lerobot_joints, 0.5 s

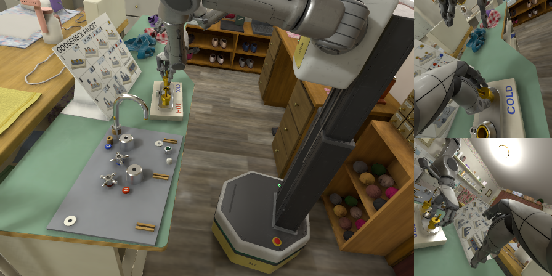R joints 59 66 -87 87 21 31 52, 698 -210 1031, 27 55 -79, 35 70 62, 104, tips 9 -10 133, 25 112 135, 6 113 135, -11 113 131. L joints 95 30 -129 98 15 -22 109, 629 -33 920, 0 0 -100, -73 68 0, 27, tips 15 -29 133, 26 -72 135, 6 -73 135, -11 -46 61. Torso joints 813. Base. Camera 266 935 1479, 11 -75 -66, -96 -25 12
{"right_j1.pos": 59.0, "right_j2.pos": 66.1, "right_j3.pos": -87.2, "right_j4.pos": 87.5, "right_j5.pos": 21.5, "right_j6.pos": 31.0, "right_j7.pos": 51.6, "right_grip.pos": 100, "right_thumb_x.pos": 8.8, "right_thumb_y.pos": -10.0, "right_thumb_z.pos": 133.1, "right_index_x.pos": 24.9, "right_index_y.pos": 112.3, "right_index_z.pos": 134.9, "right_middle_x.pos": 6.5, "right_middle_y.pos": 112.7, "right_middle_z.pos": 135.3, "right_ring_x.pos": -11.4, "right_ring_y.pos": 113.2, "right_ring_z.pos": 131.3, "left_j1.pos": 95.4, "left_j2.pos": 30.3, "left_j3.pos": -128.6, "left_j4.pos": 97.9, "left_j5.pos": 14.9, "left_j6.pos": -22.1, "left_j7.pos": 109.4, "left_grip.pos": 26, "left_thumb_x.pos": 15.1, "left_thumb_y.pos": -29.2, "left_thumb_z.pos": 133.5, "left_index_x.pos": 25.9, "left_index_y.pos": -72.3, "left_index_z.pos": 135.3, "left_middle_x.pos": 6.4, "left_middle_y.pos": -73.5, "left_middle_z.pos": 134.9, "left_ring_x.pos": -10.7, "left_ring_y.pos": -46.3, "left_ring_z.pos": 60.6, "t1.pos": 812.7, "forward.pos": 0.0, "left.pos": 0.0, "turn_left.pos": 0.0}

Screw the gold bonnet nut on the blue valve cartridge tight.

{"right_j1.pos": 59.0, "right_j2.pos": 66.1, "right_j3.pos": -87.2, "right_j4.pos": 87.4, "right_j5.pos": 21.5, "right_j6.pos": 31.1, "right_j7.pos": 51.6, "right_grip.pos": 100, "right_thumb_x.pos": 8.8, "right_thumb_y.pos": -9.9, "right_thumb_z.pos": 133.1, "right_index_x.pos": 24.9, "right_index_y.pos": 112.2, "right_index_z.pos": 134.9, "right_middle_x.pos": 6.5, "right_middle_y.pos": 112.7, "right_middle_z.pos": 135.4, "right_ring_x.pos": -11.4, "right_ring_y.pos": 113.0, "right_ring_z.pos": 131.4, "left_j1.pos": 93.4, "left_j2.pos": 31.6, "left_j3.pos": -127.7, "left_j4.pos": 90.1, "left_j5.pos": 7.8, "left_j6.pos": -1.9, "left_j7.pos": 96.4, "left_grip.pos": 12, "left_thumb_x.pos": 19.4, "left_thumb_y.pos": -71.1, "left_thumb_z.pos": 113.7, "left_index_x.pos": 22.6, "left_index_y.pos": -48.8, "left_index_z.pos": 126.6, "left_middle_x.pos": 5.4, "left_middle_y.pos": -51.6, "left_middle_z.pos": 125.0, "left_ring_x.pos": -10.7, "left_ring_y.pos": -46.1, "left_ring_z.pos": 60.8, "t1.pos": 812.7, "forward.pos": 0.0, "left.pos": 0.0, "turn_left.pos": 0.0}
